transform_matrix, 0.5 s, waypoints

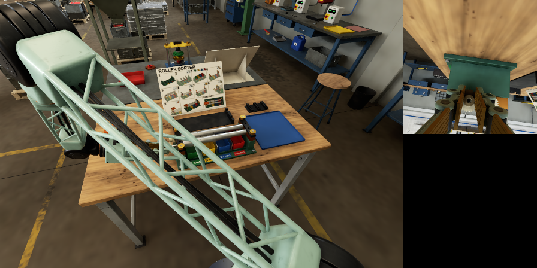R 629 221 97, 0 -94 -34, 100 0 0, 20. Base. Head -15 45. Camera 59 189 738, 68 -18 -71, -26 -97 0
matrix: -0.001 1.000 0.000 0.629 0.341 0.001 -0.940 0.221 -0.940 -0.001 -0.341 0.097; gripper: 0.020
base: 0.000 0.000 0.000
head: -0.260 0.785

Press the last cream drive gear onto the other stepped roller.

matrix: -0.004 1.000 0.000 0.629 0.341 0.002 -0.940 0.207 -0.940 -0.003 -0.341 0.097; gripper: 0.000
head: -0.262 0.785
